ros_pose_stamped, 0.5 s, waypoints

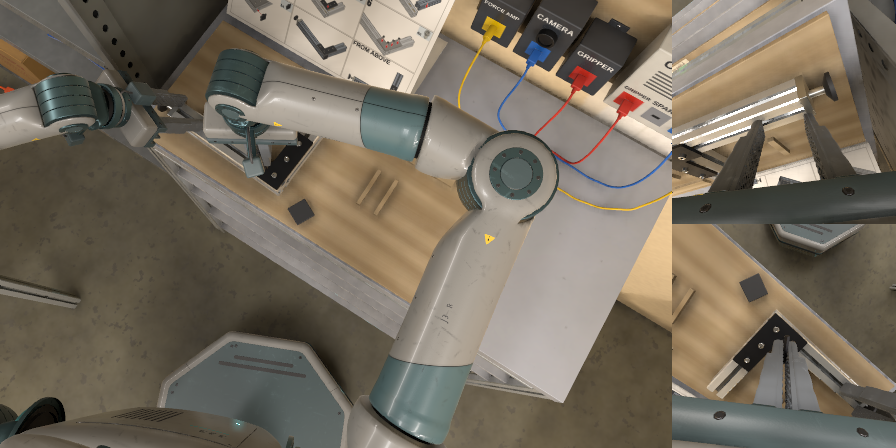R 549 -19 991, 2 2 -100, -14 99 2, 4. L 640 147 914, 40 -39 -83, 70 71 0, 50. Base. Camera 240 -182 1867, 24 2 -97, 15 -99 1
right_pose: {position: {x: 0.5490, y: -0.0194, z: 0.9910}, orientation: {x: -0.070, y: 0.997, z: 0.008, w: 0.008}}
right_gripper: {position: 0.0043}
left_pose: {position: {x: 0.6404, y: 0.1471, z: 0.9136}, orientation: {x: 0.364, y: 0.884, z: -0.111, w: 0.272}}
left_gripper: {position: 0.0503}
base: {forward: 0.0000, left: 0.0000, turn_left: 0.000}

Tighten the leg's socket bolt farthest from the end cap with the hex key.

right_pose: {position: {x: 0.5562, y: -0.0098, z: 0.9905}, orientation: {x: -0.645, y: 0.764, z: 0.010, w: 0.005}}
right_gripper: {position: 0.0000}
left_pose: {position: {x: 0.6405, y: 0.1461, z: 0.9096}, orientation: {x: 0.364, y: 0.884, z: -0.111, w: 0.270}}
left_gripper: {position: 0.0505}
base: {forward: 0.0001, left: -0.0001, turn_left: 0.000}
